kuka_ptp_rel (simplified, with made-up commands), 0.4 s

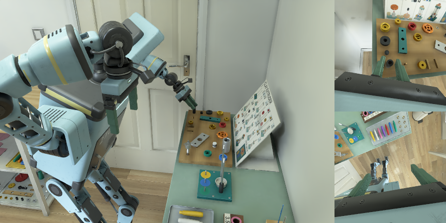R joints 22 141 38 100 149 -103 37, 328 -281 509, 0 0 -100, 0 -100 0, 110. L joints 91 116 -103 118 -82 13 -18, 338 562 70, 69 -9 -71, -13 -99 1, 29. Torso joints 438. Base. Camera 633 -846 904, -27 81 -52, 95 30 -2

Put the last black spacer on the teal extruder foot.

L: PTP_REL {A1 -0.47, A2 -0.71, A3 -0.74, A4 -0.41, A5 -0.51, A6 -1.21, A7 0.31}
